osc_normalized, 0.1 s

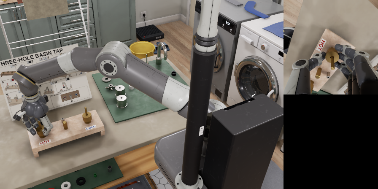R 541 519 101, 0 0 -100, 89 45 0, 35, tips 0 -26 175, 30 20 176, 0 32 179, -30 20 176. Base. Camera -552 558 1054, 71 -35 -61, -45 -89 -2

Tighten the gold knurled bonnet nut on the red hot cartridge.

[0.002, 0.008, -0.001, 0.000, 0.001, -0.326, 0.74, 0.000, 0.006, -0.007, 0.000, 0.000, 0.000, 0.000, -0.007, -0.001, 0.000, 0.000, 0.000, 0.000, 0.000, 0.000]
